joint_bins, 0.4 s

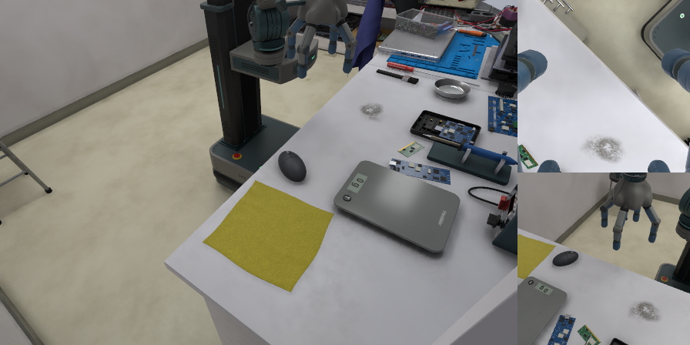R joints 66 -33 2 94 -1 84 -122, 408 -333 932, 0 0 -100, 0 100 0, 137, tips 0 -77 157, 79 0 157, 0 79 157, -79 0 157. Torso joints 418. Camera 741 -1018 1266, -45 56 -70, 81 59 -4

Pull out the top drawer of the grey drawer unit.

159 141 134 165 100 76 127 159 128 140 128 116 128 128 128 116 128 140 128 128 128
